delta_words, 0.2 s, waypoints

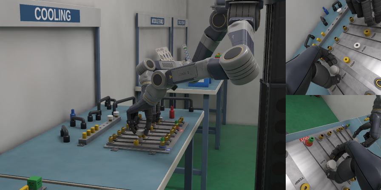R 47 386 1590, 0 100 1, 17 1 -99, 31, tips 15 23 124, 24 69 125, 6 70 125, -10 40 66, -22 39 60. L -7 385 1391, 0 100 0, 78 0 -62, 31, tips 15 -24 124, 24 -70 126, 6 -70 125, -10 -40 66, -22 -39 59. Base. Camera 440, 0 18 98, 100 0 0

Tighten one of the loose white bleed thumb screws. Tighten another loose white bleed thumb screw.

R away 1 ccw 19 open 1t500500500m500500500r500500500l501501500 L left 1 near 1 ccw 18 open 1t500499500i500499499m500500500r500500500l501499499 B500500500
